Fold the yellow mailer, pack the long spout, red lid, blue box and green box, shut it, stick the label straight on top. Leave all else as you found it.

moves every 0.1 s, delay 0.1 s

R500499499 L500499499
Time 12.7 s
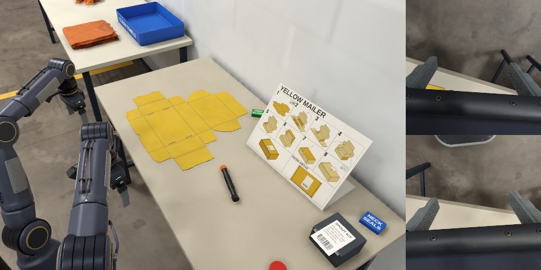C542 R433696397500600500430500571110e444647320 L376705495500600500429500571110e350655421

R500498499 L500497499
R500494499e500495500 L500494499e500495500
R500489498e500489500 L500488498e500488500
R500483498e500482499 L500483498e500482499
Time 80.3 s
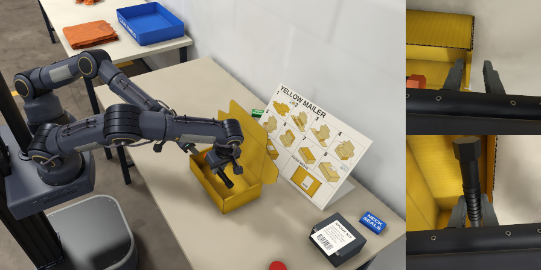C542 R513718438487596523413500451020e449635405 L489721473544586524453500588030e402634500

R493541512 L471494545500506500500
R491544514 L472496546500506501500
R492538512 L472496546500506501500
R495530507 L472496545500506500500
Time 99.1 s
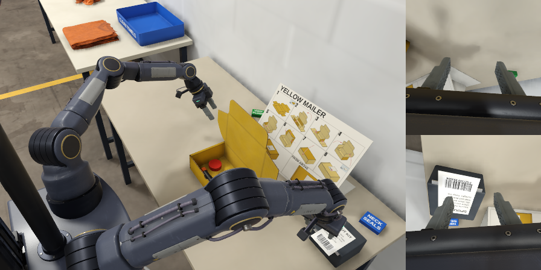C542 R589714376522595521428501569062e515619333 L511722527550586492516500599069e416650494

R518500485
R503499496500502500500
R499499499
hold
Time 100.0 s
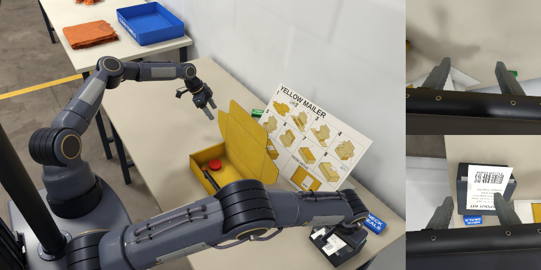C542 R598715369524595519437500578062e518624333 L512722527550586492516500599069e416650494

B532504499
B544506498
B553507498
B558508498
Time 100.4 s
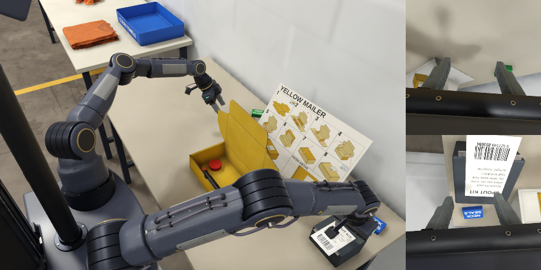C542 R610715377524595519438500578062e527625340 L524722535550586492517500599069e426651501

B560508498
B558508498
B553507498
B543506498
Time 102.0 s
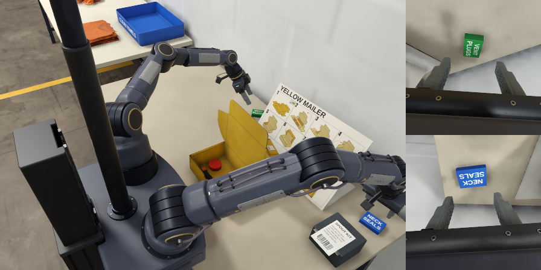C542 R640721398523596519437500578062e560630363 L558729555549587490520500598069e464656524

R509540505499497501500 L520534494501502500500
R507537504499498501500 L517531495
R507532503 L515528496
R506528505 L508516497
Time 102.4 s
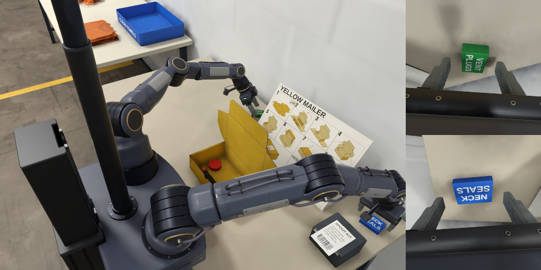C542 R644737400521596518435500576100e565645367 L566742554549587489522500598069e474668519

R505526505
R502517503
hold
hold
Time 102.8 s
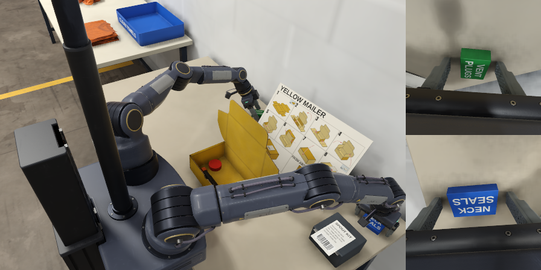C542 R645744401521596518435500576100e566653369 L566744553549587489522500598069e475669519

hold
hold
hold
L499499500
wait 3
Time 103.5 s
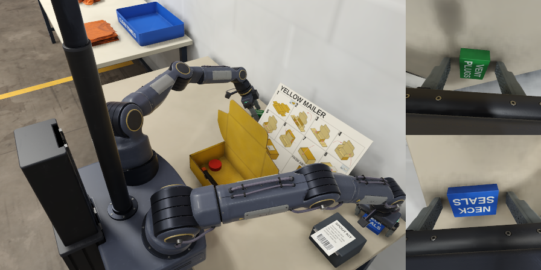C542 R645744401521596518435500576100e566653369 L566744554549587489522500598069e475669518

R499499499500500500460 L499499499500500500461
hold
hold
hold
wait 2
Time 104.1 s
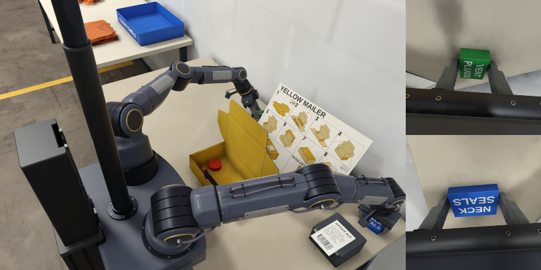C542 R645744401521596518435500576069e566653369 L566744554549587489522500598039e475669518

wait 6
L499498499
R499498500
R499493500 L498493499
R498485499 L496485499
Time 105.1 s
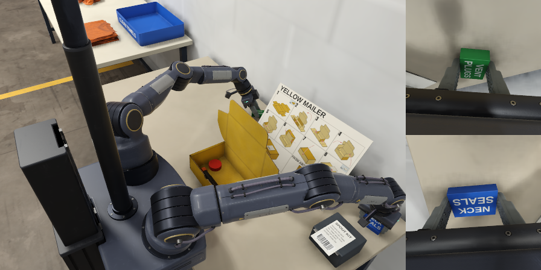C542 R646743401521596518435500576068e566652369 L566743553549587489522500598038e475668519

R495472497 L490472498
R492456495 L482460495
R487446494 L472455492
R482444493 L462462486499501500500e455461512
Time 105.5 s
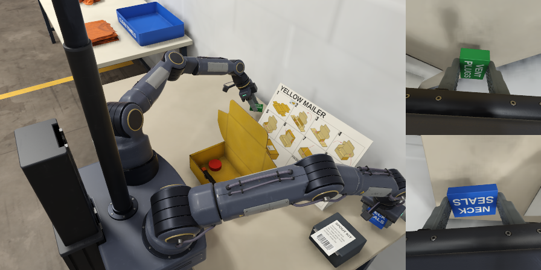C542 R643728400521596518435500576068e563637366 L560729552549587490521499598038e464654523

R473455491 L458475482499505500500e455473510
R462465490500501500500 L458484480499510500500
R451479489500502500500 L459491479499513500500
R445489490500502501500 L457494478500513500500
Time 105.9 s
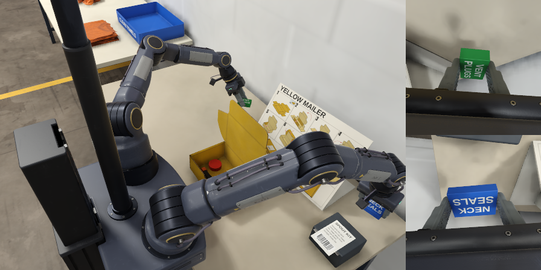C542 R631714396522596517436501577068e556622362 L545722546548587485530500595038e450646526

R444497490500502501500 L457494478500511500500
R444499490500502501500 L457493478500510500500
R443499489500503500500 L457493477499510500500
R444499489 L457494478499510500500
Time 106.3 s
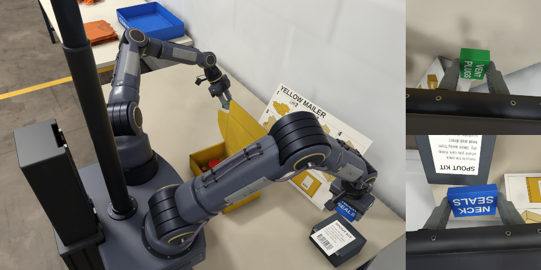C542 R608712393522596517439500579068e544605357 L528719537545587479544499590038e435639526

R444499489500502501500 L457494478500510500500e465491494
R444499490500502501500 L456494478500510500500
R443499491500503501500 L456494478500510500500
R443499492500503500500 L457494478499510500500
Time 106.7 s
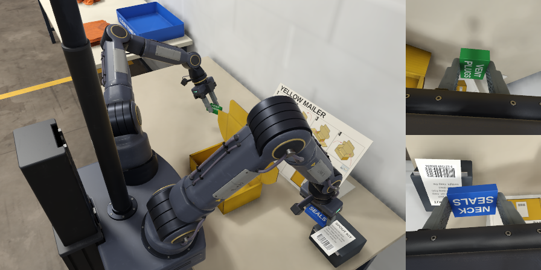C542 R586712389523596516441500581068e533595354 L510717528542587472556499583038e419634523

R443499497500503500500 L457493477499511500500
R444499504 L457493476500512500500
R446500515500502501500 L459494473500514500500
R450501524500502501500 L464494469500514501500e476491485
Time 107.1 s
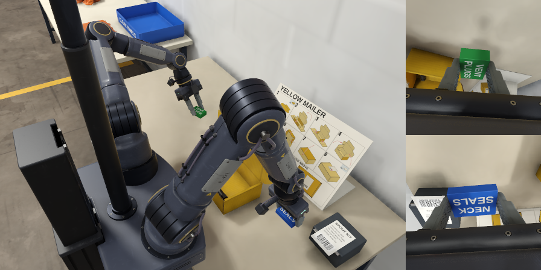C542 R563712389523596515444500583068e521587356 L492715519537587466569499573038e407629517

R456501533500502500500 L474495463500512501500e484491487
R462501540500502500500 L486496457500510500500
R467501545 L500497454499509500500
R471502548500501500500 L512498454499508500500
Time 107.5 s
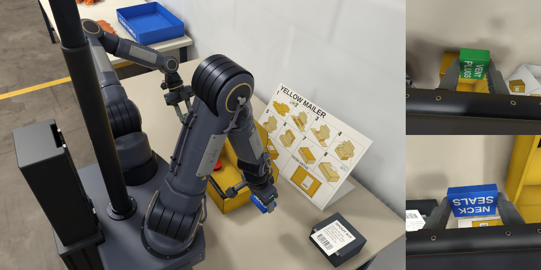C542 R544713406524596514447501585068e506585377 L484713501530587460580500559038e400623511

R472502549 L519499455500508500500
R473501549501501501500 L521499456500509500500
R473501549501502501500 L516498465500507500500
R473501550 L509498480
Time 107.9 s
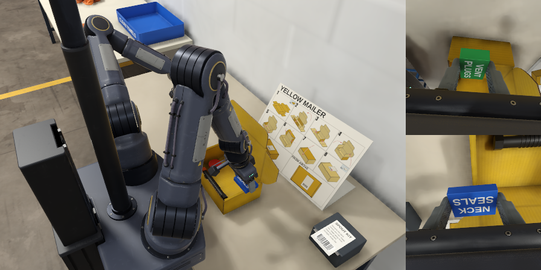C542 R533713426524596514449500586068e495587392 L492713484525587457587500550038e411622515

R473505549500501500500
R475512547501501500500
R483524539501501500500
R494538528
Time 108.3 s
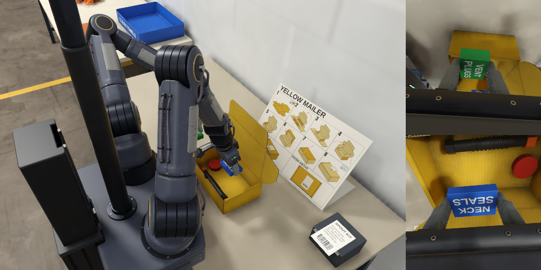C542 R523719446524596513451501587068e486595406 L492713483525587456587500549038e411622515

R502547517
R504546510
R504540505
R502534502
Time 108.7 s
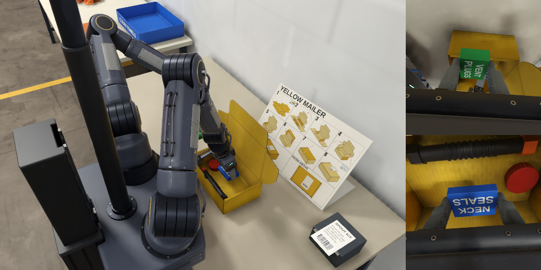C542 R524737451524596513451500587068e489609421 L493713483525587457587500549038e411622515

R501522500
R500510499
hold
R500499498
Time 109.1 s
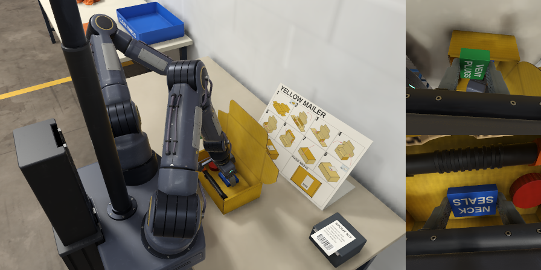C542 R524743452524596514451500587068e490614425 L492713483525587456587500549038e411622515

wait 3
L500500498
R501500499
hold
L500499499
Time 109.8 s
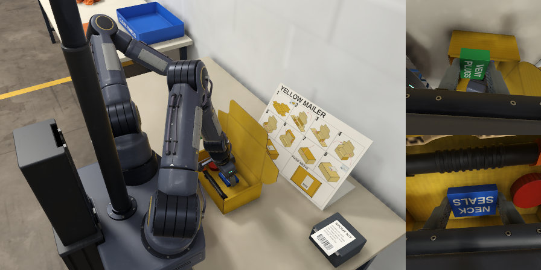C542 R525743452524596514451500587068e490614425 L493713483525587456587500549038e412622515

R499499499
R499499499500500500512
hold
hold
hold
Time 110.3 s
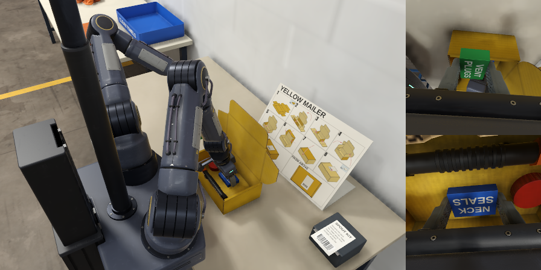C542 R525743452524596513451500587076e490614425 L493713483525587456587500549038e412622515

hold
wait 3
R499496498
R497476497
R493455495
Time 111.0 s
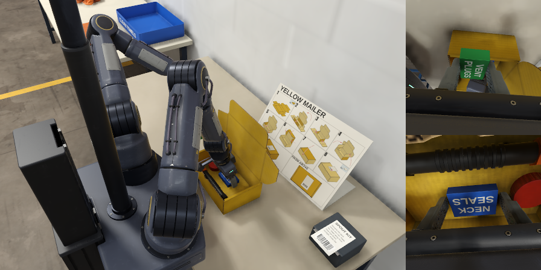C542 R525743452524596513451500587080e490613425 L493713483525587456587500549038e412622515

R488443492
R485447487
R490456482500497500500
R499467476500493500500
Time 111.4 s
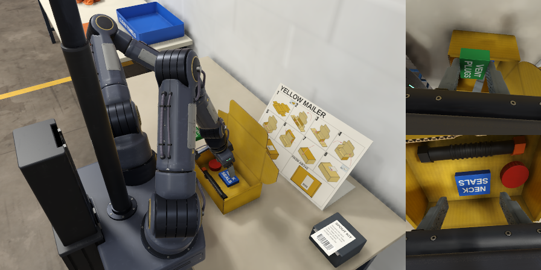C542 R520721448524596514450500587080e483595406 L493713483525587456587500549038e412622515

R507479474500487500500
R510487475501482499500 L502499496
R513491474501480499500 L513499480
R515491471501480499500 L524499461
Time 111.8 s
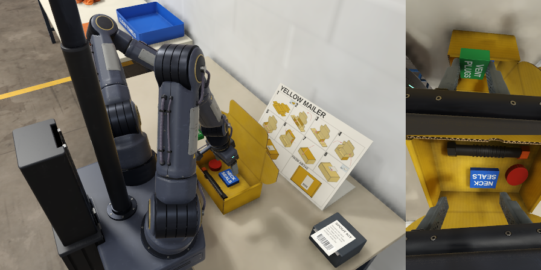C542 R522713438521596520434499575080e492587393 L493713482525587457587500550038e414621515

R517490469501480499500 L531499450e549496507
R517490468501480499500 L532499449
R516490469501480500500 L532499450
R516491469501480500500 L532499450
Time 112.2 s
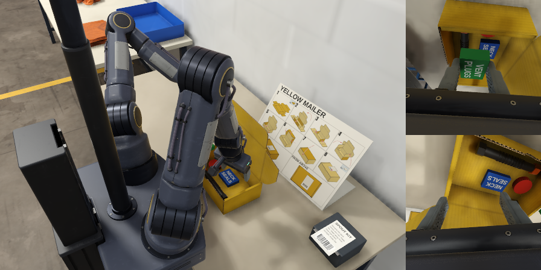C542 R529709426516595526415499553080e507584374 L506713463524587457587500549038e436619517

R517490468501480499500 L532499449
R516491468501480499500 L532500450
R516490469501480499500 L532504452
R516491469501480500500 L529511457e557503476
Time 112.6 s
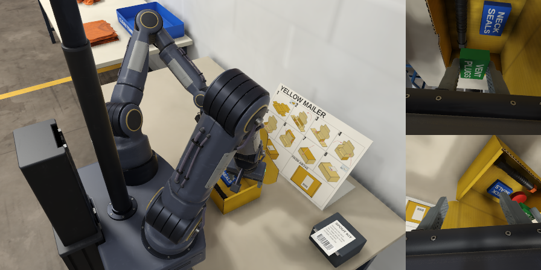C542 R535706415509595531405499530080e515585356 L518713445524587457587500549038e456616512

R516491469501480500500 L522528472e551513480
R517491468501479500500 L515545487
R516491470501480499500 L508550498
R515491472501481499500 L504546502
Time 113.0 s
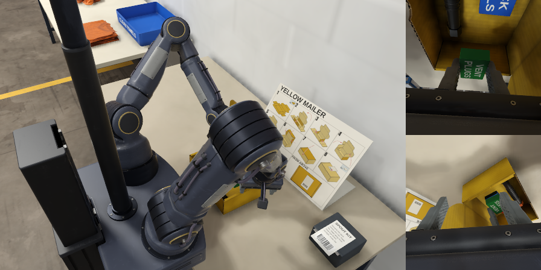C542 R543701401499594534400499498080e515587337 L529727432524587456587500549038e481623502

R509494481501487499500 L501539502
L500530502
L499517501
R499500500499500500500 L499506501
